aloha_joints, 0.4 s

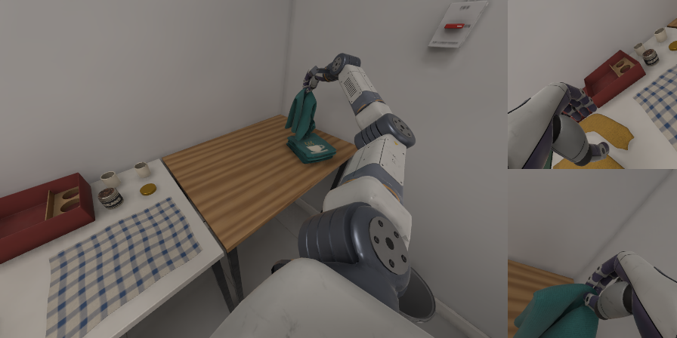R joints 122 92 -91 50 82 -48 -13, 429 -889 299, 38 -27 -89, 72 -52 46, 0, tips 16 44 122, 22 59 126, 5 56 124, -13 53 121, -28 55 110. L joints 76 75 -49 131 72 -73 41, 488 260 262, 25 -7 -97, -94 24 -26, 51, tips 15 -14 124, 21 -80 126, 4 -80 125, -13 -80 122, -27 -83 110. Torso joints 625. Base. Head -52 40. Camera 102 -67 526, 47 -60 -64, -79 -62 0
[1.335, 1.311, -0.864, 2.283, 1.251, -1.274, 0.723, 0.54, 0.015, -0.014, 0.124, 0.021, -0.080, 0.126, 0.004, -0.080, 0.125, -0.013, -0.080, 0.122, -0.027, -0.083, 0.110, 2.126, 1.602, -1.595, 0.865, 1.427, -0.846, -0.234, 0.00, 0.016, 0.044, 0.122, 0.022, 0.059, 0.126, 0.005, 0.056, 0.124, -0.013, 0.053, 0.121, -0.028, 0.055, 0.110, 0.625, 0.000, 0.000, 0.000, -0.907, 0.697]

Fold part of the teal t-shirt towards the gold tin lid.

[1.335, 1.311, -0.864, 2.282, 1.252, -1.274, 0.722, 0.54, 0.015, -0.014, 0.124, 0.021, -0.080, 0.126, 0.004, -0.080, 0.125, -0.012, -0.080, 0.122, -0.028, -0.082, 0.110, 2.127, 1.549, -1.582, 0.687, 1.591, -0.858, -0.469, 0.00, 0.018, 0.058, 0.116, 0.020, 0.047, 0.121, 0.005, 0.054, 0.123, -0.013, 0.053, 0.121, -0.028, 0.055, 0.110, 0.625, 0.000, 0.000, 0.000, -0.905, 0.697]
